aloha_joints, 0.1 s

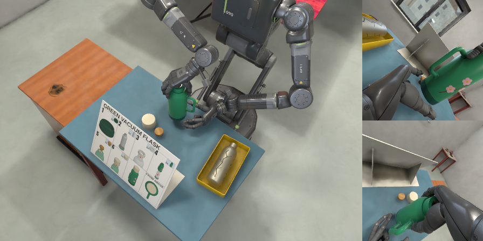R joints 107 4 -111 93 76 -93 131, 478 -6 970, 0 0 -100, 73 -69 0, 72, tips 17 3 125, 21 88 126, 3 92 125, -13 90 122, -28 88 109. L joints 22 34 -72 95 99 40 28, 446 26 816, 46 -89 -3, -89 -46 0, 96, tips 15 13 123, 23 -102 125, 6 -106 125, -10 -40 65, -22 -40 59. Torso joints 308. Base. Camera 1032 419 1926, -42 -30 -86, -62 79 2
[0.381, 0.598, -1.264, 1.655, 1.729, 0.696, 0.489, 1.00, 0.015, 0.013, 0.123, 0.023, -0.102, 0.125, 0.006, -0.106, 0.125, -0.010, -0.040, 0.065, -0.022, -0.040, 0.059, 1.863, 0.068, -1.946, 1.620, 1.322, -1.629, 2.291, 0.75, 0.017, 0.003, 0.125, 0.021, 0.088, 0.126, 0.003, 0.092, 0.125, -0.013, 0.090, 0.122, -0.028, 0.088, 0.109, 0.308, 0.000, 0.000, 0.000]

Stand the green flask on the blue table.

[0.359, 0.656, -1.265, 1.691, 1.692, 0.707, 0.534, 1.00, 0.015, 0.013, 0.123, 0.024, -0.106, 0.124, 0.007, -0.106, 0.125, -0.010, -0.040, 0.065, -0.021, -0.040, 0.059, 1.892, 0.138, -1.961, 1.731, 1.242, -1.501, 2.126, 0.59, 0.016, 0.048, 0.116, 0.020, 0.065, 0.124, 0.004, 0.079, 0.123, -0.011, 0.082, 0.121, -0.028, 0.088, 0.109, 0.309, 0.000, 0.000, 0.000]
